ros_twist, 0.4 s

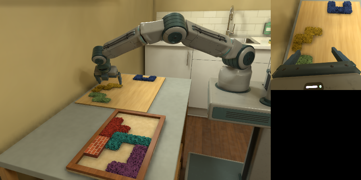R 698 108 88, 11 -58 -81, -98 -19 0, 110. Base. Camera 222 1031 469, 31 -87 -39, -95 -32 -2

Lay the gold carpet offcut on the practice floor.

twist: {linear: {x: 0.066, y: -0.132, z: -0.049}, angular: {x: -0.01, y: -0.01, z: -0.38}}
gripper: {position: 0.110}
cmd_vel: {linear: {x: 0.000, y: 0.000}, angular: {z: 0.000}}
